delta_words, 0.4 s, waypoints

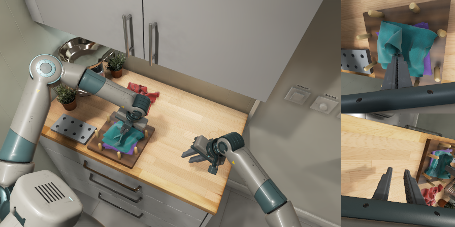R 131 940 493, -43 87 25, -80 -50 34, 28. L -156 998 649, -33 93 15, 88 36 -31, 2. Base. Camera 1092, 5 79 61, 100 -6 0

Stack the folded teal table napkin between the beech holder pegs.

R right 0 L right 25 down 26 near 10 tipaway 1 tipleft 2 open 2 B500500500
